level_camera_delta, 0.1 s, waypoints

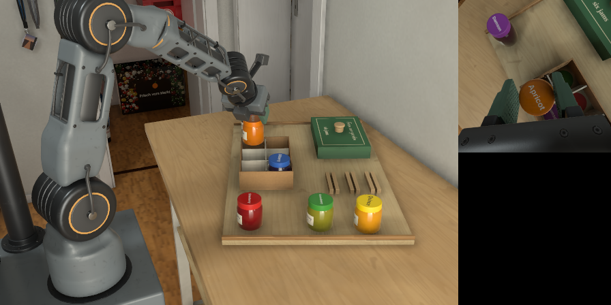R 39 478 1121, 25 75 61, 92 1 -39, 47. Camera 613, -2 46 89, 100 4 0

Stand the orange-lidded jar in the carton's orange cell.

R500527500499501499490
